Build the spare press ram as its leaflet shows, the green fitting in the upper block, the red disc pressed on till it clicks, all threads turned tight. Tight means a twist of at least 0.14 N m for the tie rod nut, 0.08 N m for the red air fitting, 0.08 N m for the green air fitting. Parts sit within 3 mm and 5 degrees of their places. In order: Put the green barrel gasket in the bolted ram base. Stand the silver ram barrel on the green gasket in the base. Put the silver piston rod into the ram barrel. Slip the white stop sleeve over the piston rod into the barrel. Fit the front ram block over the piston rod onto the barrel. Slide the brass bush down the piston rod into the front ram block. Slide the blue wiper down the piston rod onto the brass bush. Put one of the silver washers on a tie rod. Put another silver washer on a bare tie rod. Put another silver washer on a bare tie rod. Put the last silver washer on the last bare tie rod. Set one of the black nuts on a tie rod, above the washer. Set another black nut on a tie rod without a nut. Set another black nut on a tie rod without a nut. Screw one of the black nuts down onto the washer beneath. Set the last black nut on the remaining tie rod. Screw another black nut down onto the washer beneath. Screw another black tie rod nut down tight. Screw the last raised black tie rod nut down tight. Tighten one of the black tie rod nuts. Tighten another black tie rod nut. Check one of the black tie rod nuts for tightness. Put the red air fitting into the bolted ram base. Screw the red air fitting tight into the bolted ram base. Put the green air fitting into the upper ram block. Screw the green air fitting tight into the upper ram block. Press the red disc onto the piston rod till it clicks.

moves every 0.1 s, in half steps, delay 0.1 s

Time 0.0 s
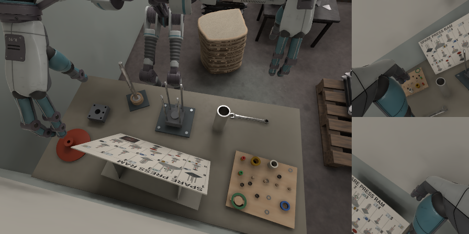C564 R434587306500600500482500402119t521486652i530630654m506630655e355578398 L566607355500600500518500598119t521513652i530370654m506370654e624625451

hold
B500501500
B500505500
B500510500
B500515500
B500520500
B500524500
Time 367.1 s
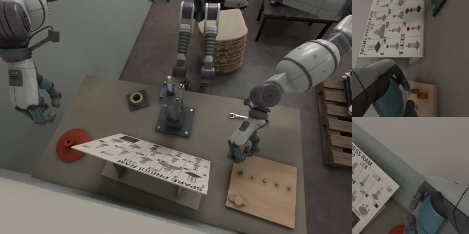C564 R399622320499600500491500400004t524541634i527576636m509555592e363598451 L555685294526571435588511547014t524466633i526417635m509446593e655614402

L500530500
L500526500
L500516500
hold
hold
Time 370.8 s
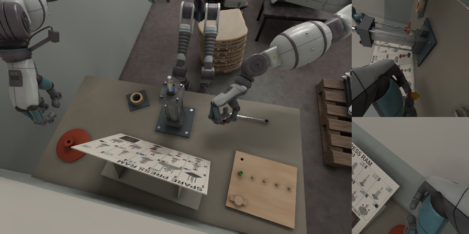C564 R399622320500600500491500400004t524541634i527576636m509555592e363598451 L537680332504571429598511518002t524459633i527429635m509444579e664613411

L444500594500526500500e499498496
L434498584502526500500e487492483
L419498565502526500500e463488457
L405500544502524500500e442484437
L395500518502520500500e425482421
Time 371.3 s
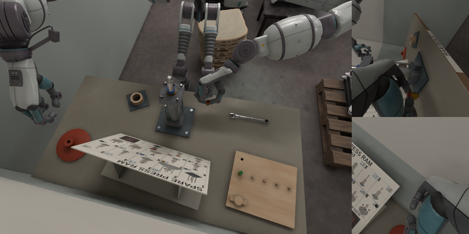C564 R399622320499600500491500400004t524541634i527576636m509555592e363598451 L520680355489570430599512496002t524459633i527429635m509444579e661612408

L392500499502518500500e415482420
L397498487500518500500e416482426
L409500488500516502500e423490443
L435504490500510502500
L461508493500506502500
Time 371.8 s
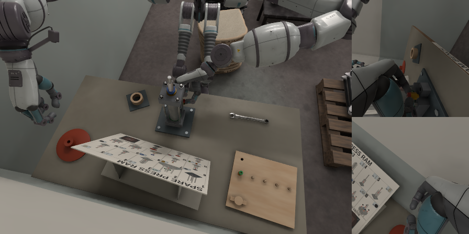C564 R399622320499600500491500400004t524541634i527576636m509555592e363598451 L493680356478571433597512480002t524459633i527429635m509444579e640608389

L483506495
L494502499
hold
hold
hold
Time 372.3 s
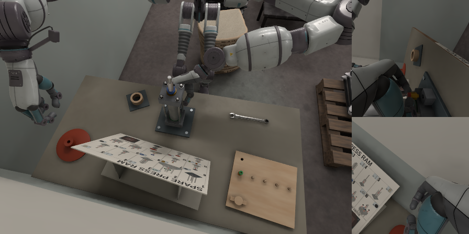C564 R399622320499600500491500400004t524541634i527576636m509555592e363598451 L488681356475571434597512477002t524459633i527429635m509444579e635609386

L504504501
L506508501502500500500
L504510501
L502508500
L500510500
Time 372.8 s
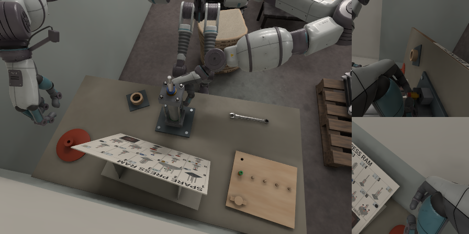C564 R399622320500600500491500400004t524541634i527576636m509555592e363598451 L489683356475571434597513477002t524459633i527429635m509444579e636610386

L500510500
L500510500
L500508502
L500506500
hold
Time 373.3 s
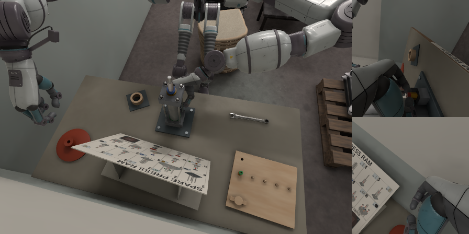C564 R399622320500600500491500400004t524541634i527576636m509555592e363598451 L489685356475571434597513477002t524459633i527429635m509444579e636612386

hold
L500500500
L500498500
L500498500
L500496500
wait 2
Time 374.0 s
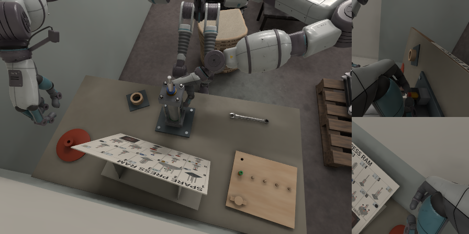C564 R399622320500600500491500400004t524541634i527576636m509555592e363598451 L489684356475571434597513477002t524459633i527429635m509444579e636612386

hold
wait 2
Lt500498499i500503499
Lt501500500i500501500
Lt500501500i500499500
hold
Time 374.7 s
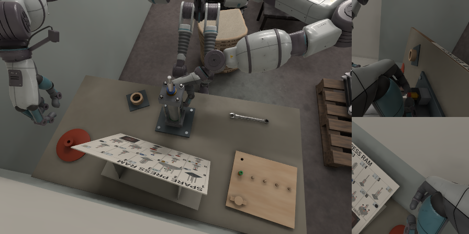C564 R399622320500600500491500400004t524541634i527576636m509555592e363598451 L489684356475571434597513477003t524460633i527429636m509444579e636612386

Lt500501500i500499500
Li500499500
Lt500505500i499494500m500500501
Li499492499m500501506
Lt500503500i499495500m500500507
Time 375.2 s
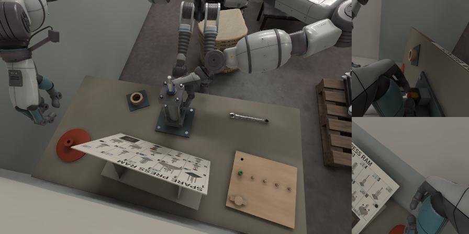C564 R399622320500600500491500400004t524541634i527576636m509555592e363598451 L489684356475571434597513477007t524462633i527426636m509444579e636612386

Lt500499500i500498500m500500507
L502500511t500498500m499500507
L506500532498500498500m499501506
L503500539t500497500i500504500m500501505
L493502527t500496500i500505500
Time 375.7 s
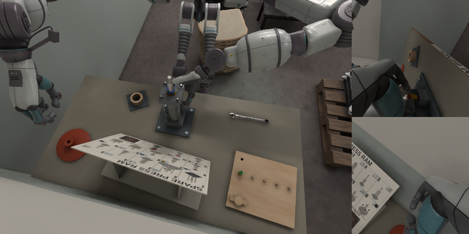C564 R399622320500600500491500400004t524541634i527576636m509555592e363598451 L489684358476571434597512477010t524463633i526420635m508445590e636612387

L483506513i500505500
L481508505t500497500i501505500
L485508495t500497500i501505500
L491504482t500497500i501505500
L513500476t500496500i500505500e507488507
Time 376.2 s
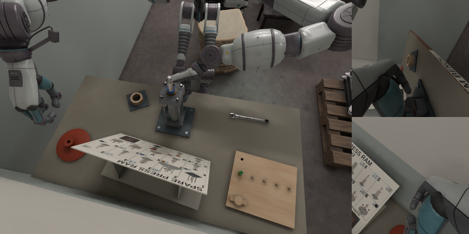C564 R399622320500600500491500400004t524541634i527576636m509555592e363598451 L486685362476571434597511477001t524459633i527428636m509446593e633615384

L547500474i500505500e544482528
L560502484t498499502
L542506504t498500502
L498498514t500497501i500499500
L453500522t500499500i500501500
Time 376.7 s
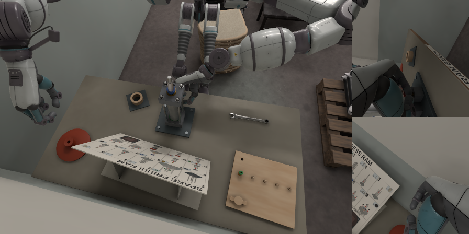C564 R399622320500600499491499400004t524541634i527576636m509555592e363599450 L494685359476571434597512477000t524453633i528434636m509446593e641613390

L439500511t501493496i502508495m500500498
L459502491t502486492i503516491m500501496
L506500477t503481488i504520487
L553500477m500500496e543486532
L564500483t502486492i503514491m500500496
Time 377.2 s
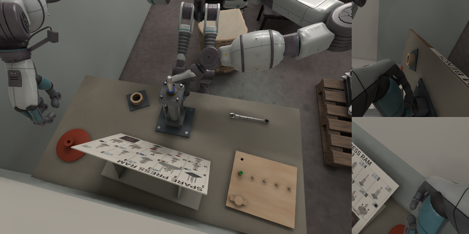C564 R398622320500600500490500400004t524541634i527576636m509555592e363599450 L486685361476571434597511477000t525449632i529436634m509446589e633614384

L543502496t501491495i502510494m500500496
L497508516t501495497i502506496m500500496
L450500519t500500499i501501499m500500496
L439500511t500503500i501498500m500500496
L461500493i500498500m500499497
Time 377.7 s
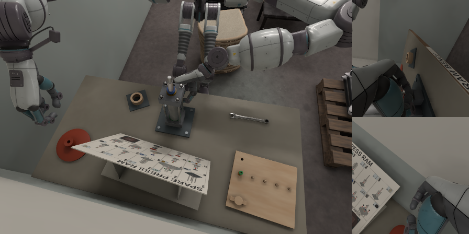C564 R399622320499600500491500400004t524541634i527576636m509555592e363598451 L490686361476571434597512477000t524451632i529436635m509446583e637614387

L508498479m500499500e506486503
L551498477t500498499i500503499m500500503
L564500485t500492496i502510494m500500503
L545500500t501486492i503517488m500500501
L499504516t502487493i502514490m500500497
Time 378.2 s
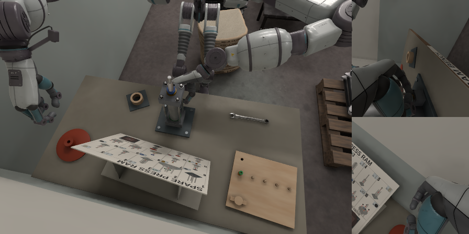C564 R399622321500600499491499400004t524541634i527576636m509555592e363598451 L492685359476571434597511477000t525450630i531435634m509446583e639613388

L451502522t501491495i499508495
L437500511t502496497i502504497m500500496
L461500493t501500500i501500500m500500497e464492475
L506500479t500504501i497496502m500499497e506486503
L551498479t499505502i498496502m500499499
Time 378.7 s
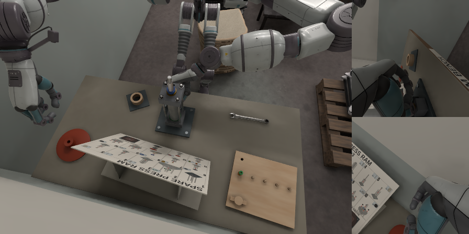C564 R398623320500600500490500400004t524541634i527576636m509555592e362599450 L485686361476571434597511477000t524450630i531436633m509445579e633614384

L564500485t499499499i500504498m500500503
L544502502t501491495i502513491m500500504
L497502516500502500500t503484491i503517489m500500502
L449502521t503484492i504514491m500499499
L439500511
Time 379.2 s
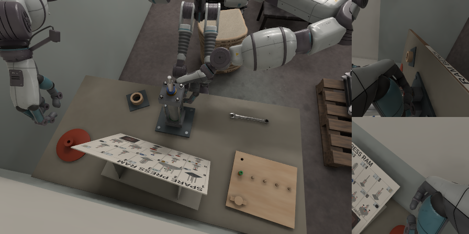C564 R400622320499600500491500400004t524541634i527576636m509555592e363598450 L494685360476571434597512477000t524451629i528436632m509445581e641614389

L461500491t503484492i504515491
L506498477t503484492m500500499e502486502
L551500479t504483492i504516491
L562500485t503486493i504514492m500500498
L545502498t502490495i503511494m500499497
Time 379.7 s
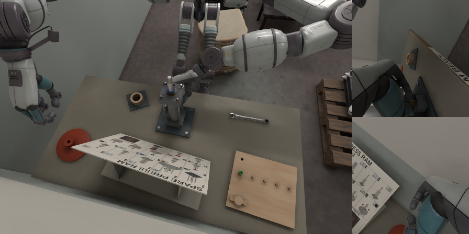C564 R399622321500600500491500400004t524541634i527576636m509555592e362598451 L489685360476571434597511476000t524449630i528436633m509444579e636613386

L497504516t501494496i502506496m500499497
L451502522t501499498i502502498m500499497
L439500511t500503501i501497501m500499497
L461500491t500504501i499496501m500501502e464492475
L506498477i499497501m500502506
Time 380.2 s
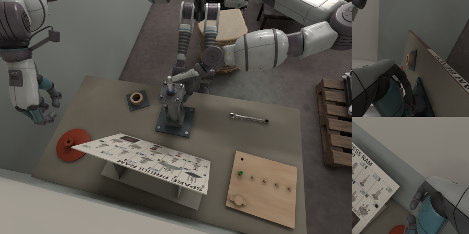C564 R399622320499600500490500400004t524541634i527576636m509555592e363598451 L487686362476571434597511476000t524451630i530435634m509443574e634615385

L551498479t501498499i500503499m500502508
L564500485t500491497i502512494m500501506
L544502502t501486493i503518488m500500502
L497504518t502484492i501517489m500500499
L451502522i500515490m500499497
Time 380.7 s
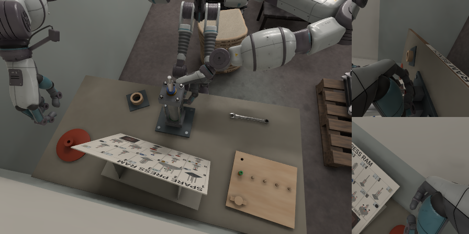C564 R399622320499600500491500400004t524541634i527576636m509555592e363598451 L495685359475571434597512477000t524450630i532437633m509445583e641613390

L439500511t504484491
L461500491t505483491i504516490m500500498e462492475
L506500477i504516490m500500499
L551498477m500500499
L564500481t503487493i503513492m500499497
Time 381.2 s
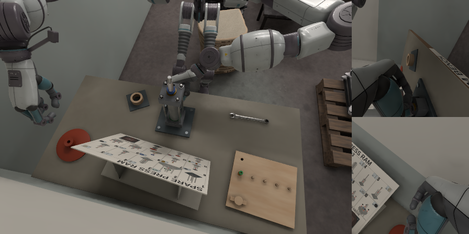C564 R398622320500600500491500400004t524541634i527576636m509555592e362598451 L486686361476571434597511477000t523449631i528436633m509444579e633614384

L545502496t503492495i503509495
L497504516t502496497i502505497m500499497
L449500521t501501500i498500500m500499497
L437500511t500504501i495495502m500500499
L461502493m500501504e460496474
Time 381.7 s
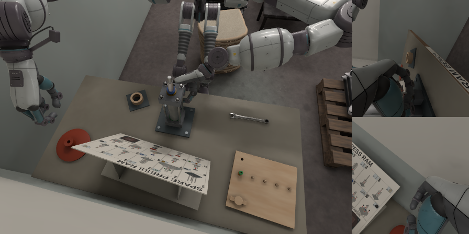C564 R399622320499600500491500400004t524541634i527576636m509555592e363598450 L490685361475571434597512477000t523450631i531436634m509443575e638615387

L508500477m500502507
L553498477t501494497i501507496m500502507
L564500485t501488495i502515491
L542502502t501486492i503518487m499500500
L497502518t502484492i503517489m500499498
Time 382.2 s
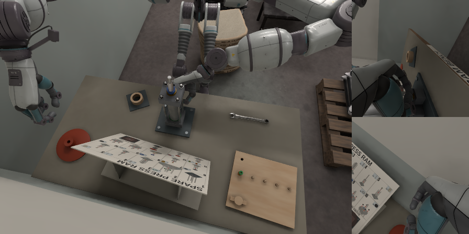C564 R399622320500600500491500400004t524541634i527576636m509555592e362598451 L493685359476571433597511477000t525449630i529435634m509445582e640613389

L451502522t503484491m500499497
L440500518e442506461
L464502510t503483491e462500477
Li504517489m500500499
hold
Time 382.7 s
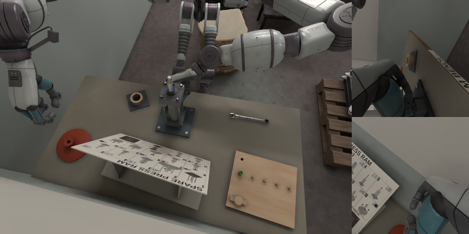C564 R398623320500600500490500400004t524541634i527576636m509555592e362598451 L485686362476571434597511477000t524449631i528436634m509444579e633615384

Lt503487493i504514492m500499497
Lt502491495i502509494m500499497
Lt501496498i502505497m500499497
L498500498t500500499i501501499m500499497
Lt500504501i500498501m500500499
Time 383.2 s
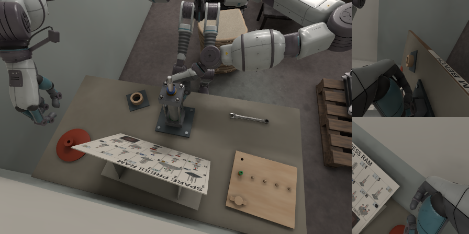C564 R399622320500600500491500400004t524541634i527576636m509555592e362597451 L486686363476571434597511477000t524450631i529436634m509443576e633615384

Li500498500m500501504
Lm500502507
Lt501497499i501503498m500502508
L500500498t502488495i502511494
L498500489t503481490i503517489m500500501
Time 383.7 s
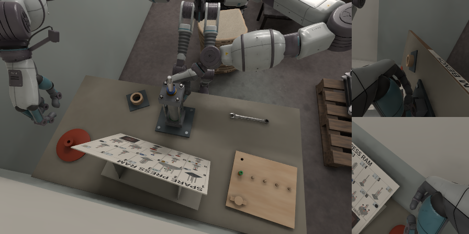C564 R399622320500600500491500400004t524541634i527576636m509555592e362597451 L486686362476571434597511477000t524453632i529434634m509445581e633615384

L502500480t503485491i500514491m500500497
L529500477t502490494i497508495
L559500476t503495497i502505497m500500496
L555500488t502500499i502502499m500500497
L526502505t500504501i500498502m500499497
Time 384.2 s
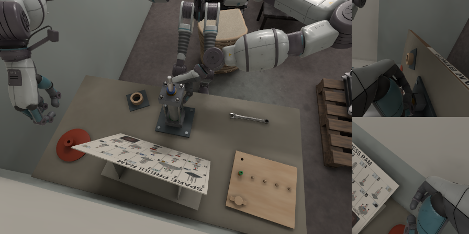C564 R398622321500600500490500400004t524541634i527576636m509555592e362597451 L490686360476571434597511477000t523449630i529436633m509445580e638614387

L474502522t500505501i498496502e475504483
L440500518m500500503e444502461
L445498502t501498499i500502499m500501506
L480502484t502488495i502511494
L531498475t503481491i503518489m500500502
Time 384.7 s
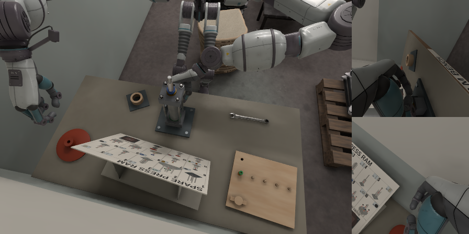C564 R398623320500600500490500400004t524541634i527576636m509555592e362597451 L486686362476571434597511477000t523454631i529433635m509445580e633614384

L563500479t502484492i501515490m500499498
L557500490t501489494i499512493m500500496
L523502506t502493496i502508496m500500497
L472504521t501498498i502503498m500499497
L438502517t501502500i501499500m500499497e446506460
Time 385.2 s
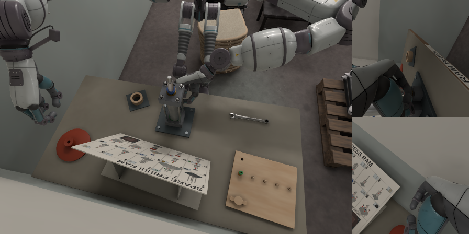C564 R400622320499600500491500400004t524541634i527576636m509555592e363597451 L494686359475571434597512477000t523449630i529436633m509445579e641614390

L447500503t500505501i498496502m500499497
L480498484m500500501
L531496477t500500499i500501500m500501505
L563498479t501491496i502510494m500501506
L556500492t501487494i503517489m500501503
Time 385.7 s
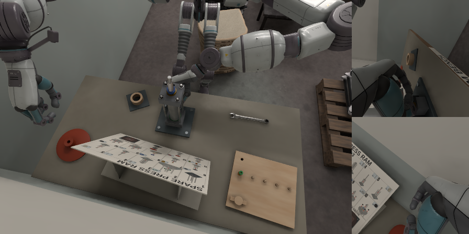C564 R398622320500600500491500400004t524541634i527576636m509555592e362598451 L487686360476571434597511477000t525450629i530433635m509444579e634614385

L523504510t502485493i501516489m500500499
L472504521i500514491e475506483
L440502518t504484492i504515491m500499498e444506461
L447500501t504483492e447502466
L482504485i504516490
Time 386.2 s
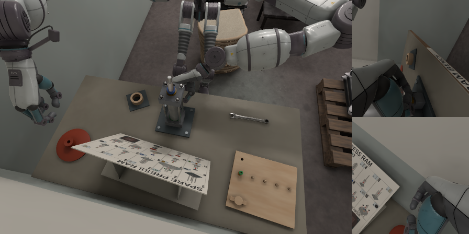C564 R399621320499600499491499400004t524541634i527576636m509555592e362596451 L488685361475571434597512477000t523450630i528437633m509445580e635614386

L531496475m500500499
L565498477t504486492i504514491m500500498
L557500488t503490494i503510493m500499497
L524502504t502495496i502506496m500499497
L472502519t502499499i502502499m500499497e475502483
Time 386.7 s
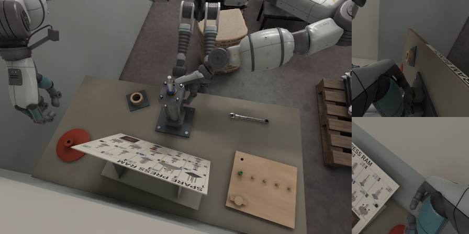C564 R399622321500600499491499400004t524541634i527576636m509555592e362597451 L494686359476570433597511477000t523449631i528436634m509444578e641614389

L440500518t501503501i501498501m500499497e444502461
L447500503t501504501i500496501m500501502
L480502484t500504501m500502506
L531496475t500499499i500502499m500502508
L563500477t500490496i501511494m500501506
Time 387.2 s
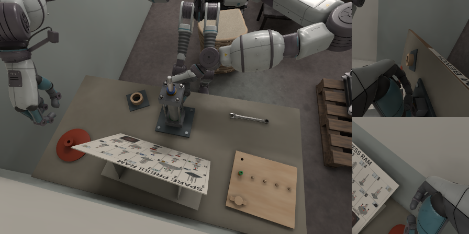C564 R398623320500600500490500400004t524541634i527576636m509555592e362597451 L485686361476571434597511477000t525453631i529433635m509444578e632614384

L556500492t501486493i503517489m500500502
L523502508t502486493m500500498
L472502521t502489494i502511493m500500496
L440502518t502494496i503507496e442508461
L447500501t501498498i502503498m500499497e447500466
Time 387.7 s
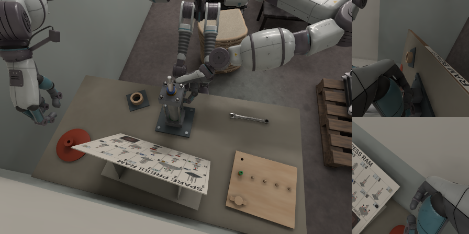C564 R399622320499600500491500400004t524541634i527576636m509555592e363597451 L492686361475571434597512477000t523450630i528436633m509445580e639615388

L480500484t500502501i501498501m500499497e478496488
L533500477t499505502i498495502m500499497e527492519
L565500479t499502501i499499500m500500502e556488539
L556500492t499502500i501503498
L523502508t501491495i502512493m500501504
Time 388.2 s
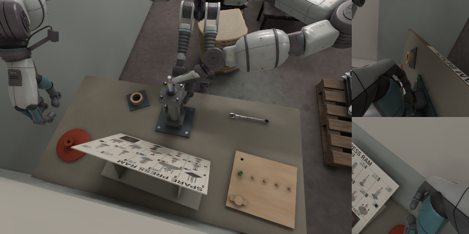C564 R399622321500600500491499400004t524541634i527576636m509555592e362597451 L491686359476571434597511477000t525451630i530432634m509444577e638613387

L472502521t503483491i503516490
L440502520i499513492m499500500
L447500501t501505504i495494505m499501513
L481498482t502501504i499496504
L531500477i500497503m500500510
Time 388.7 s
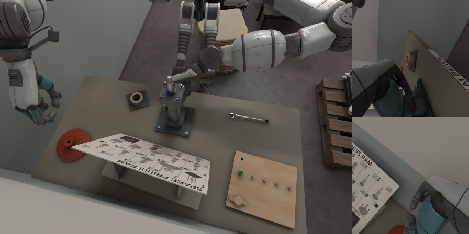C564 R398622320500600500490500400004t524541634i527576636m509555592e362597451 L485686361476571434597511477000t522450630i528437633m508446583e633615384

L563502477t500505503i499494501e552488538
L557502490t499513503i499492500
L530500503t499516502i499492499
L500500512502496500500t500510500i499492499
L484492511500490500500t500504499i499495499
